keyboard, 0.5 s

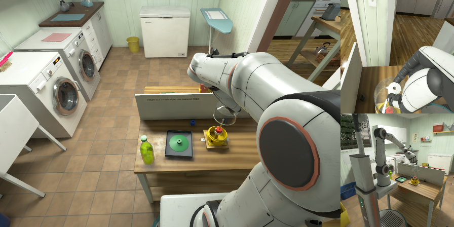R 283 499 518, 18 90 40, 91 0 -40, 14, tips 21 41 177, 22 90 178, 10 63 93, -14 60 82, -31 58 75. Base. Camera 827, 0 74 67, 100 0 0

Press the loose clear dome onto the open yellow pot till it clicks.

> f47 x14
